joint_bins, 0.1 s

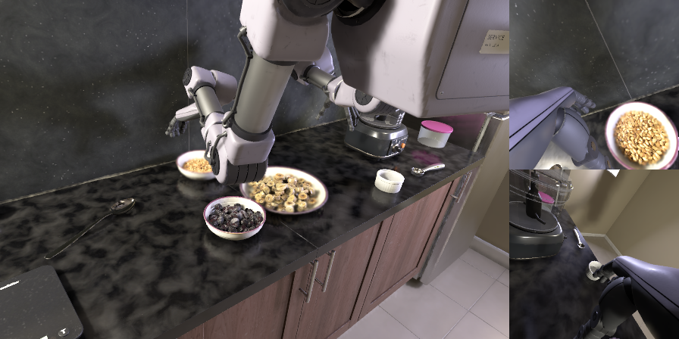R joints 40 -10 54 -36 -114 129, 557 -268 199, 9 1 -100, -62 -78 -7, 96, tips 15 -12 123, 26 105 124, 5 106 125, -16 106 122, -40 102 103. L joints 19 1 89 160 72 -143, 600 215 161, 9 -1 -100, -81 -58 -6, 96, tips 15 12 123, 26 -105 124, 5 -106 125, -16 -106 122, -40 -102 103. Torso joints 707. Base. Camera -348 434 593, 80 -37 -48, -37 -92 8

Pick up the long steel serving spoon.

128 127 127 128 128 129 255 128 128 128 128 128 128 128 128 128 128 128 128 128 128 128 128 129 128 129 128 128 255 128 128 128 128 128 128 128 128 128 128 128 128 128 128 128 128 122 111 119
